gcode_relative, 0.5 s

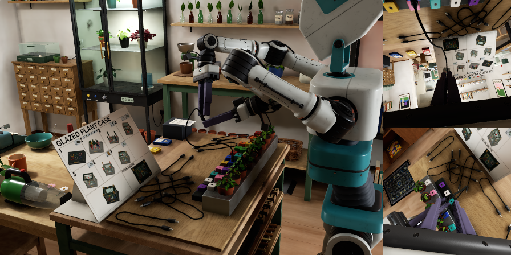R 513 98 281, -10 38 -92, 73 -60 -33, 32. L 497 108 244, 90 16 -40, -15 99 6, 4. Base. Camera -57 1386 721, 41 -85 -33, -90 -43 -3

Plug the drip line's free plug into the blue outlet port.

T1 G91 G1 X6.3 Y9.5 Z-3.7
T2 G91 G1 X0.0 Y0.0 Z0.0 A0.0 B0.0 C0.0 S0.3
